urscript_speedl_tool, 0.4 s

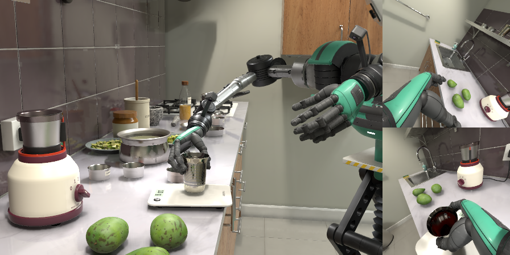R 8 322 1128, 31 67 -68, -91 0 -41, 57, tips 15 10 124, 24 82 125, 6 83 125, -10 41 57, -21 41 52. L 216 141 871, -86 44 26, 21 -15 97, 96, tips 15 12 123, 21 -106 124, 4 -106 125, -13 -107 122, -28 -104 102. Camera 1318, 0 19 98, 100 0 0

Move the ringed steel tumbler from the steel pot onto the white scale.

speedl(in_tool([-0.031, 0.035, -0.137, 0.18, -0.49, -0.15]), a=5) # right
rq_move(144) # right
set_thumb([0.000, 0.000, 0.000]) # right
set_index([0.000, 0.000, 0.000]) # right
set_middle([0.000, 0.000, 0.000]) # right
set_ring([-0.002, 0.002, -0.002]) # right
set_little([0.000, 0.000, 0.000]) # right
speedl(in_tool([0.000, 0.000, 0.000, 0.00, 0.00, 0.00]), a=5) # left
rq_move(0) # left
set_thumb([0.000, 0.000, 0.000]) # left
set_index([0.000, 0.000, 0.000]) # left
set_middle([0.000, 0.000, 0.000]) # left
set_ring([0.000, 0.000, 0.000]) # left
set_little([0.000, 0.000, 0.000]) # left
